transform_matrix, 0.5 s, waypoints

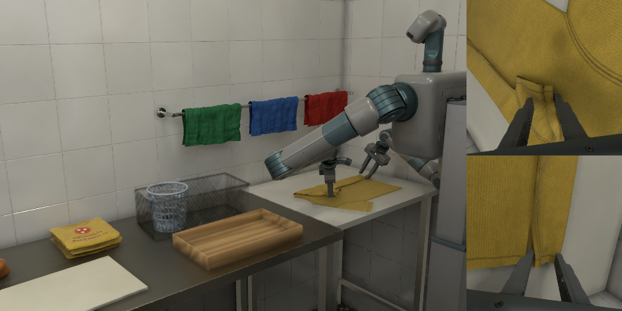R 594 -356 30, 50 0 -87, 87 -1 50, 39. L 516 -5 34, 29 -41 -87, -63 60 -49, 40. Base. Camera -861 1554 710, 79 -57 -24, -59 -80 -2
right matrix: 0.006 0.866 0.501 0.594 1.000 -0.007 0.000 -0.356 0.003 0.501 -0.866 0.030; gripper: 0.039
left matrix: -0.720 -0.632 0.287 0.516 -0.689 0.600 -0.406 -0.005 0.084 -0.490 -0.867 0.034; gripper: 0.040
base: 0.000 0.000 0.000

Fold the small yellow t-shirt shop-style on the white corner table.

right matrix: 0.006 0.871 0.491 0.567 1.000 -0.007 -0.001 -0.356 0.003 0.491 -0.871 0.054; gripper: 0.040
left matrix: -0.707 -0.647 0.285 0.477 -0.702 0.596 -0.389 0.009 0.082 -0.475 -0.876 0.065
